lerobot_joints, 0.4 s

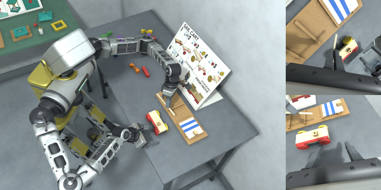R joints 80 43 -94 120 -132 48 46, 458 -30 66, 49 50 -71, 71 -70 0, 66. L joints 72 44 -63 95 -91 88 42, 487 158 96, 5 -33 -94, -11 -94 32, 4. Torso joints 334. Base. Camera 614 -569 1186, -20 55 -81, 94 35 0
{"right_j1.pos": 79.8, "right_j2.pos": 43.0, "right_j3.pos": -94.0, "right_j4.pos": 120.2, "right_j5.pos": -132.4, "right_j6.pos": 48.5, "right_j7.pos": 45.8, "right_grip.pos": 60, "left_j1.pos": 71.6, "left_j2.pos": 44.0, "left_j3.pos": -63.4, "left_j4.pos": 94.9, "left_j5.pos": -91.4, "left_j6.pos": 88.0, "left_j7.pos": 42.0, "left_grip.pos": 4, "t1.pos": 334.2, "forward.pos": 0.0, "left.pos": 0.0, "turn_left.pos": 0.0}

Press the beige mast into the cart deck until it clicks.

{"right_j1.pos": 79.8, "right_j2.pos": 43.1, "right_j3.pos": -94.0, "right_j4.pos": 120.2, "right_j5.pos": -132.3, "right_j6.pos": 48.5, "right_j7.pos": 45.8, "right_grip.pos": 60, "left_j1.pos": 74.7, "left_j2.pos": 36.8, "left_j3.pos": -64.0, "left_j4.pos": 85.2, "left_j5.pos": -84.7, "left_j6.pos": 95.7, "left_j7.pos": 54.1, "left_grip.pos": 0, "t1.pos": 334.2, "forward.pos": 0.1, "left.pos": 0.1, "turn_left.pos": 0.0}
